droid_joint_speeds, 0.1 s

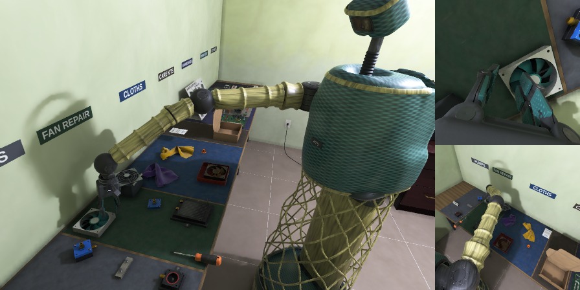R joints 89 18 49 41 -58 -59 97, 1023 -264 61, 8 1 -100, 98 16 8, 44. Torso joints 820. Base. Camera 941 659 858, -36 -80 -48, -92 38 6

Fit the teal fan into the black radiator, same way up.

[-0.01, 0.00, -0.02, 0.03, 0.00, 0.03, 0.02, 0.61, 0.000, 0.000, 0.000, 0.00]
